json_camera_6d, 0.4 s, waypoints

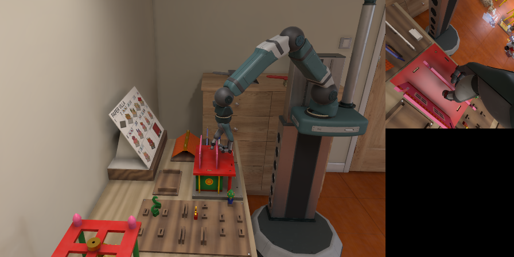R 91 83 1201, -59 72 36, 81 55 22, 8, tips 16 41 124, 23 64 94, 5 66 99. Base. Camera 745, -1 -91 -42
{"arm": {"position": [0.091, 0.083, 1.201], "rotation": [0.037, -0.419, 0.907, 0.806, 0.549, 0.221], "gripper": 0.008, "thumb": [0.016, 0.041, 0.124], "index": [0.023, 0.064, 0.094], "middle": [0.005, 0.066, 0.099]}, "base": [0.000, 0.000, 0.000]}

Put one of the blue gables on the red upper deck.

{"arm": {"position": [0.090, 0.029, 1.189], "rotation": [0.183, -0.413, 0.892, 0.792, 0.599, 0.115], "gripper": 0.009, "thumb": [0.015, 0.041, 0.124], "index": [0.023, 0.063, 0.094], "middle": [0.005, 0.066, 0.099]}, "base": [0.000, 0.000, 0.000]}
